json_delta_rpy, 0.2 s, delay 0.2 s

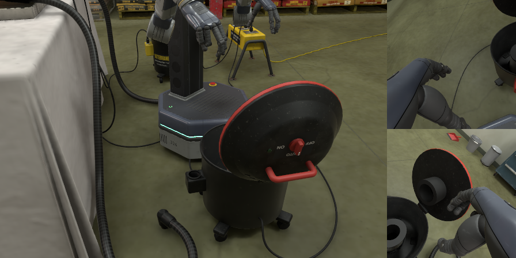R 414 -483 726, 8 15 -99, 98 -22 5, 54, tips 15 13 124, 24 81 125, 6 82 125, -10 40 66, -21 39 59. L 305 2 677, -7 -14 -99, -100 -1 7, 96, tips 15 12 123, 21 -106 124, 4 -106 125, -13 -107 122, -28 -104 102. Camera 964 -1218 1015, -55 65 -52, 77 64 -1

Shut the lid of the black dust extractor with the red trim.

{"right": {"position": {"x": 38.4, "y": -23.5, "z": 9.4}, "rotation": {"roll": 4.7, "pitch": -1.9, "yaw": -4.5}, "grip": 0.37, "thumb": {"thumb_x": 0.5, "thumb_y": 7.6, "thumb_z": -1.0}, "index": {"index_x": 0.0, "index_y": -4.3, "index_z": -0.5}, "middle": {"middle_x": 0.0, "middle_y": -4.0, "middle_z": -1.0}, "ring": {"ring_x": 0.1, "ring_y": -0.2, "ring_z": -1.2}, "little": {"little_x": -0.2, "little_y": 0.5, "little_z": -1.0}}}
